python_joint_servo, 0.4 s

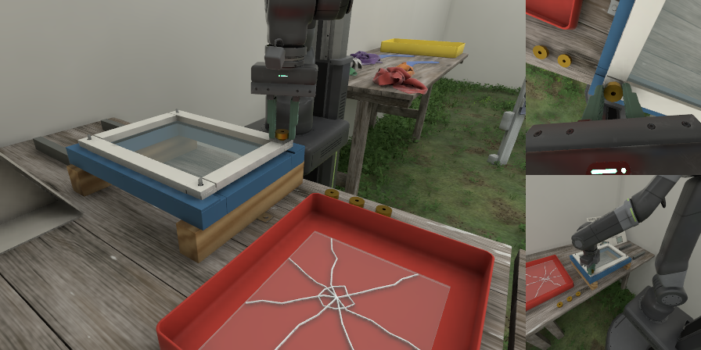R joints -39 22 103 0 55 13, 400 187 121, 0 0 -100, 44 -90 0, 26. Torso joints 413. Base. Camera 905 496 336, -73 -51 -46, -58 82 1
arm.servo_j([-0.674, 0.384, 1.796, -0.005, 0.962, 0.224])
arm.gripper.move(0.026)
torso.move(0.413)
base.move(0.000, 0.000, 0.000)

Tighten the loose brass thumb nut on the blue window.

arm.servo_j([-0.671, 0.385, 1.796, -0.004, 0.962, 1.190])
arm.gripper.move(0.000)
